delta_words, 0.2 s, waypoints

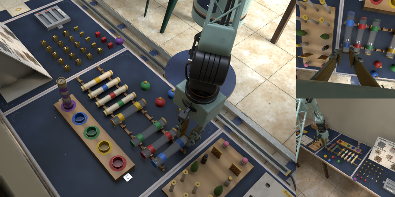R 171 832 484, 0 100 0, -67 0 75, 28. Base. Camera 896, 4 79 61, 100 -5 0

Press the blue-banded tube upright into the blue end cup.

R left 29 up 34 away 14 tipaway 9 ccw 8 tipleft 2 close 9 B500500500
